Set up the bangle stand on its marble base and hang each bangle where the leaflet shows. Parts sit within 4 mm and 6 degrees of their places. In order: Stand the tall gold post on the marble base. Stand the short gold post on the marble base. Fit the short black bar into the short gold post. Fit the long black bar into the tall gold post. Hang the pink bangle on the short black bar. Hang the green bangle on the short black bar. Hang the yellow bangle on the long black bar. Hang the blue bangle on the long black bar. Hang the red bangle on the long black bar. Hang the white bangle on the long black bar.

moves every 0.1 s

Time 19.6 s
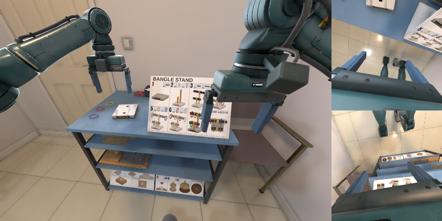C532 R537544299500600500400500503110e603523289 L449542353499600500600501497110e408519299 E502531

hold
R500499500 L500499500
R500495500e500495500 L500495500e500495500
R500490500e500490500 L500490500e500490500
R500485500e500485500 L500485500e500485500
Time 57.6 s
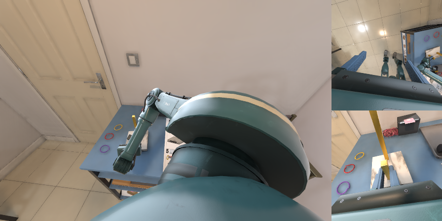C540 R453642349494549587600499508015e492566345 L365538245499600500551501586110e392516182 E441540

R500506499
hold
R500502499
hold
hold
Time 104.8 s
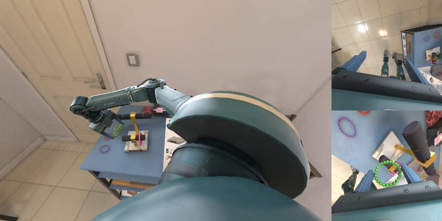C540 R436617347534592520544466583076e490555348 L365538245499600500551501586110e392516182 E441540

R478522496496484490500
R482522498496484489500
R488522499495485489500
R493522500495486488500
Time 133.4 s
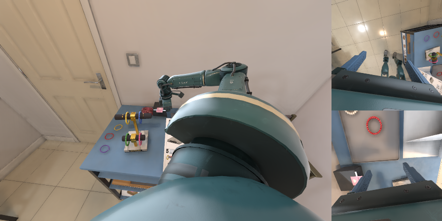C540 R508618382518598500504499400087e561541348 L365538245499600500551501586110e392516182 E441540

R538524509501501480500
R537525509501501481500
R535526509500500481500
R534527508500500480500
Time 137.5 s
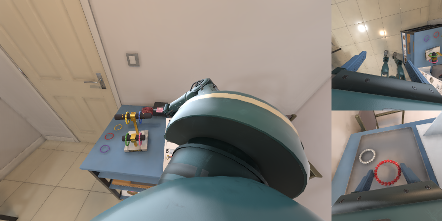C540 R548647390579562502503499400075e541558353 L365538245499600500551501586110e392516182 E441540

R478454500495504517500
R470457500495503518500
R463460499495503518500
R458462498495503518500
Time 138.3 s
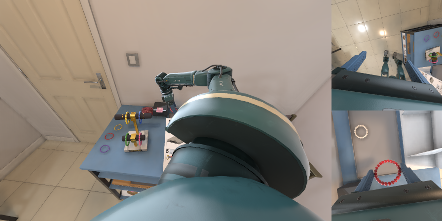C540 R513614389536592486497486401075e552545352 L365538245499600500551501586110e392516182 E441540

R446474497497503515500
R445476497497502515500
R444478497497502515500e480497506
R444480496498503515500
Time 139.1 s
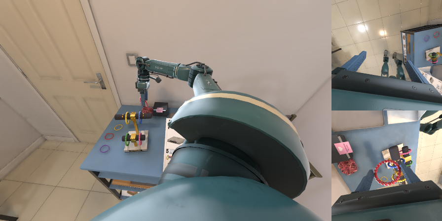C540 R465597385492597478498478402075e533545357 L365538245499600500551501586110e392516182 E441540

R441489493498503517500
R441492493498502518500
R442495492498502519500
R444497491498503519500
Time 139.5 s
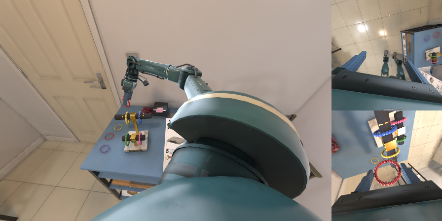C540 R440594382467591476501475403075e524547357 L365538245499600500551501586110e392516182 E441540

R447501490498503520500
R451507488499502519500
R458519484499501514500
R467531480500501508500
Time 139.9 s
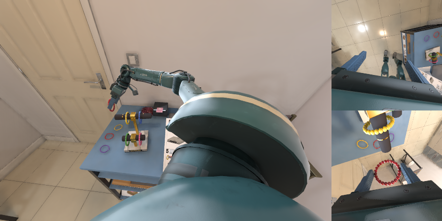C540 R422597378447581475505474404075e517552356 L365538245499600500551501586110e392516182 E441540

R485540481
R502541483
R509533489
R507522493
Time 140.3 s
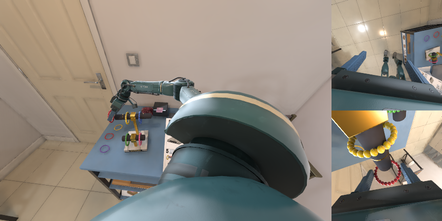C540 R420614370445580476505474404075e518559355 L365538245499600500551501586110e392516182 E441540

R503511497
R501505499
hold
R501501500
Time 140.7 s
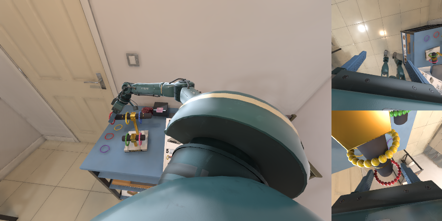C540 R421616370445580476505474404075e519560355 L365538245499600500551501586110e392516182 E441540

hold
hold
hold
R510498501499500501500
R520497503
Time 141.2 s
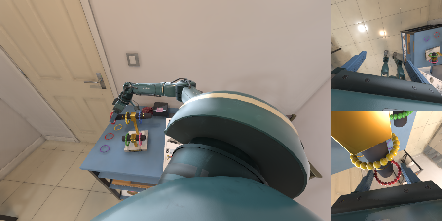C540 R422616370445580475505474404075e521559355 L365538245499600500551501586110e392516182 E441540

R525498503
R522501501500499501500
R516505501
R509506501
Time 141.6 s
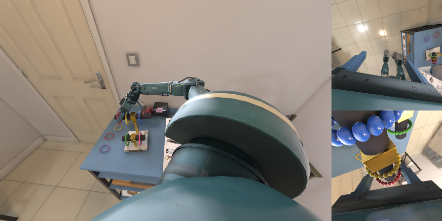C540 R432616371444579475506473404075e529558355 L365538245499600500551501586110e392516182 E441540

hold
R501502500
hold
R500500500
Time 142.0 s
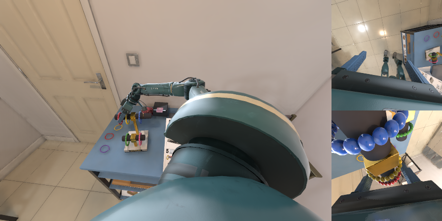C540 R432617371444579475506473404075e530558355 L365538245499600500551501586110e392516182 E441540

R500500500500500500513
hold
hold
hold
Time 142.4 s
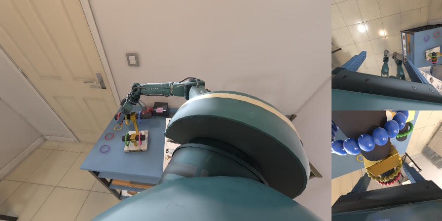C540 R432617371444579475506473404088e530558355 L365538245499600500551501586110e392516182 E441540

hold
R500499500
R501497501
R507489504
R516480507500500499500
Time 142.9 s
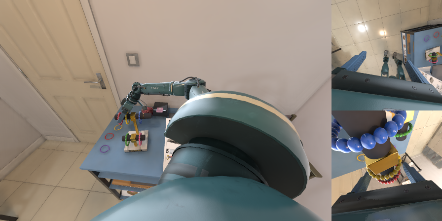C540 R433616371444579475506473404088e531557355 L365538245499600500551501586110e392516182 E441540

R529474509501498493500
R540472510503495487500
R548478510504493484500
R554486510504493483500
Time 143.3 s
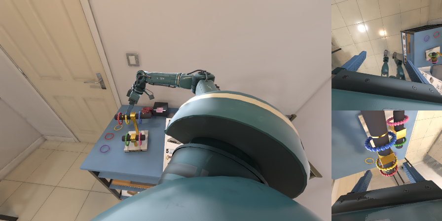C540 R446605375455586475507476403088e538550356 L365538245499600500551501586110e392516182 E441540

R557495510505493484500
R558500511505493485500
R558505511505492485500
R557509512505493486500
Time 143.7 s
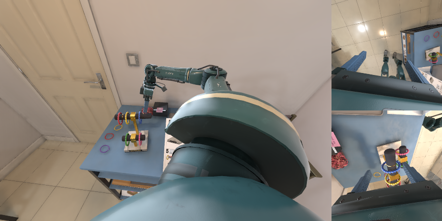C540 R473604380480596479512481403088e548546354 L365538245499600500551501586110e392516182 E441540

R556512512505493487500
R555514513505493487500
R554516513505493487500
R553517514505494488500
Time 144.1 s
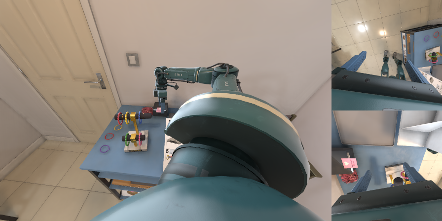C540 R496609385500599485519485403088e556543351 L365538245499600500551501586110e392516182 E441540

R553518514506494488500
R553519515506493488500
R551520515506493488500
R551521516507494488500
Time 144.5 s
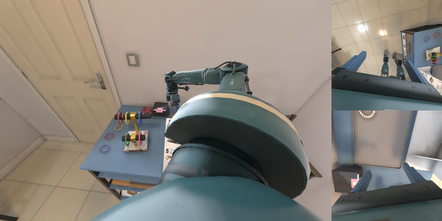C540 R519617391518598494526489404088e562540348 L365538245499600500551501586110e392516182 E441540

R550522516507493488500
R550523516507493488500
R549524516507493488500
R549525516508493488500
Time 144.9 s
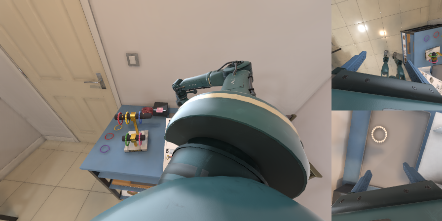C540 R540627398535593506535493406088e564539347 L365538245499600500551501586110e392516182 E441540

R548526516509493487500
R546528516509493487500
R542529516510492487500
R538530515510492486500
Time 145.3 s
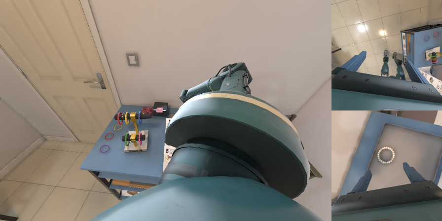C540 R559638405550583523544498410088e563541347 L365538245499600500551501586110e392516182 E441540

R532531514509493487500
R525530512508494489500
R516524509506496493500
R509518505503498497500e487514504
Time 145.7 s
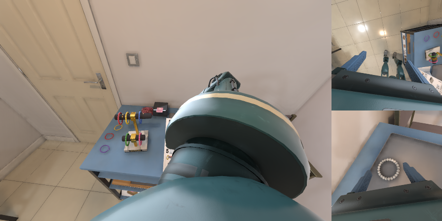C540 R571650410560572536552500414088e557551349 L365538245499600500551501586110e392516182 E441540

R504510503
R500504502
hold
hold
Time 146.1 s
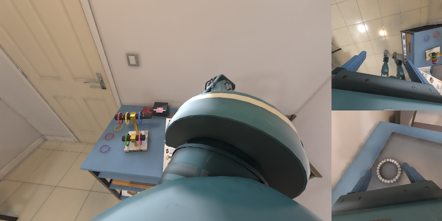C540 R572653411560571537552500415088e554553350 L365539245499600500551501586110e392516182 E441540

hold
R504506501500500500496
R507512502
R507513502
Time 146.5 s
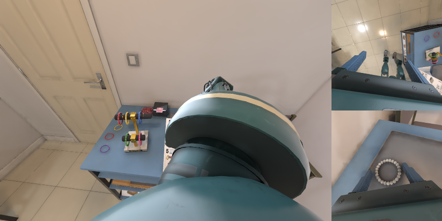C540 R573655411560571537552500415084e553555350 L365539245499600500551501586110e392516182 E441540

R504509502
R501505501
hold
hold
hold
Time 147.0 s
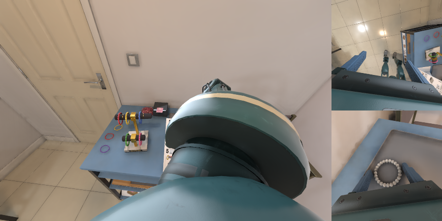C540 R574657412561571537552500415084e552557351 L365539245499600500551500586110e392516182 E441540

R500502500500499500484
hold
hold
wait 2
R500501500
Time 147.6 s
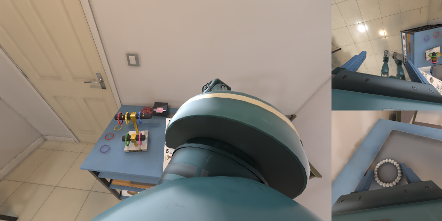C540 R574657412561570537553500415076e552557351 L365539245499600500551500586110e392516183 E441540

R499494499500501501500
R498481499500501503500
R492474497498502507500
R483478493496504512500
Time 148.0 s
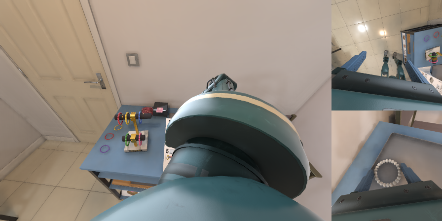C540 R573651411557574536551501414076e556551350 L365539245499600500551501586110e392516182 E441540

R474484489495505516500
R469486486494504518500
R465486484494504519500
R463485483494505519500
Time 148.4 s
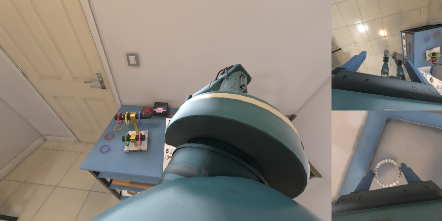C540 R563646406542586527546506411076e563541347 L365539245499600500551501586110e392516182 E441540

R460485483494505519500
R459485483494505519500
R458484482494504518500
R457483482494504518500
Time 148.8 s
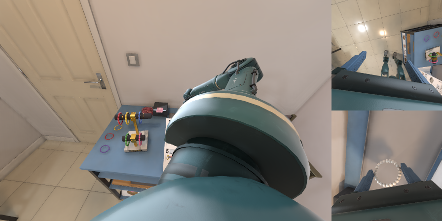C540 R543638398516597516536510407076e568536344 L365539245499600500551501586110e392516182 E441540

R458483482494504519500e511496492
R458483482493505519500
R458482482493505518500
R458481482494504518500
